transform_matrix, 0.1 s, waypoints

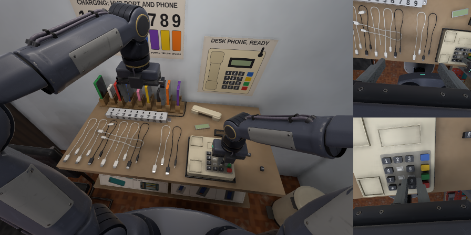R 350 -139 930, 0 0 -100, -1 -100 0, 17. L 418 157 1167, 0 0 -100, 0 -100 0, 110. Base. Camera 50 9 1511, 66 8 -75, 12 -99 0
right matrix: 1.000 -0.010 -0.001 0.350 -0.010 -1.000 -0.004 -0.139 -0.001 0.004 -1.000 0.930; gripper: 0.017
left matrix: 1.000 0.000 -0.002 0.418 0.000 -1.000 0.000 0.157 -0.002 0.000 -1.000 1.167; gripper: 0.110
base: 0.000 0.000 0.000

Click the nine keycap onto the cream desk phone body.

right matrix: 1.000 -0.010 -0.002 0.349 -0.010 -1.000 -0.001 -0.138 -0.002 0.001 -1.000 0.929; gripper: 0.000
left matrix: 1.000 0.000 -0.001 0.418 0.000 -1.000 0.000 0.157 -0.001 0.000 -1.000 1.167
base: 0.001 0.000 0.000
